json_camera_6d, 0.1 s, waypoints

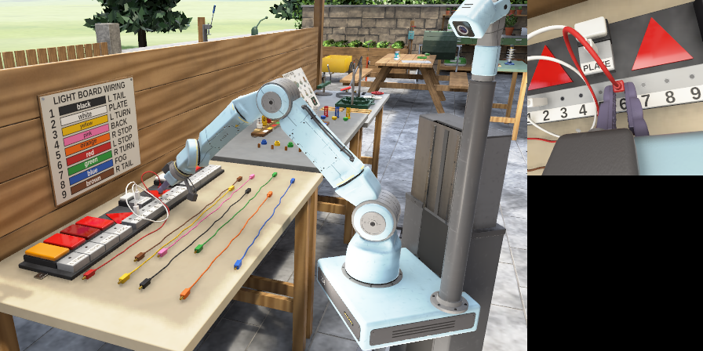R -329 43 1527, -66 58 48, 36 -32 87, 12. Base. Camera 1460, 0 -94 -33
{"arm": {"position": [-0.329, 0.043, 1.527], "rotation": [-0.660, -0.751, -0.004, 0.362, -0.322, 0.875], "gripper": 0.012}, "base": [0.000, 0.000, 0.000]}

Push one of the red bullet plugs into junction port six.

{"arm": {"position": [-0.329, 0.062, 1.534], "rotation": [-0.667, -0.745, 0.003, 0.360, -0.319, 0.877], "gripper": 0.000}, "base": [0.000, 0.000, 0.000]}
